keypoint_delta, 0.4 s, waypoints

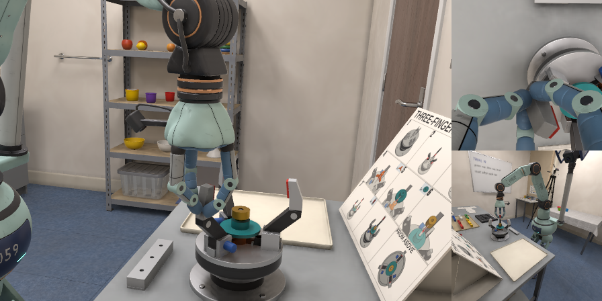R -30 213 541, 1 100 2, 65 -2 76, 4, tips 0 -3 143, 12 5 146, -13 6 146. Base. Camera 372, 1 24 97, 100 -4 0

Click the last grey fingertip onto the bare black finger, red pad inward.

R512494513469494465496503496t500519486i468484474m532483475 B500500500
